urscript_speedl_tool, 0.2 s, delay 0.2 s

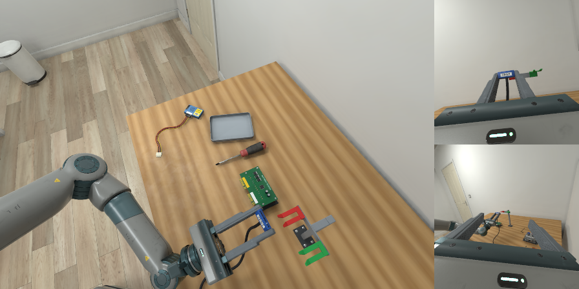R -155 331 -462, 53 7 84, 80 28 -53, 128. L 62 518 112, 86 -33 38, 40 0 -92, 45. Camera 748, -7 85 52, 100 8 0

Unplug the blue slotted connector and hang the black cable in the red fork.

speedl(in_tool([0.000, 0.000, 0.000, 0.00, 0.00, 0.00]), a=5) # right
rq_move(0) # right
speedl(in_tool([0.008, 0.014, 0.012, 0.00, 0.07, 0.00]), a=5) # left
rq_move(186) # left
